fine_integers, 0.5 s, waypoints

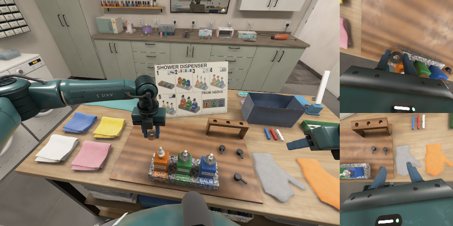R 404 -330 241, 43 6 -90, 16 -99 2, 55. L 454 133 151, -1 0 -100, 10 -100 0, 36. Base. Camera 112 12 578, 74 11 -66, 14 -99 0
40414,-33007,24123,-30327,-2572,-6918,5525,45444,13319,15060,-31372,-1516,114,3601,0,0,0

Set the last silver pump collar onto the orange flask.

40405,-32985,24111,-30331,-2545,-6954,5526,39264,9007,19932,-27632,-14724,165,0,3,-1,0
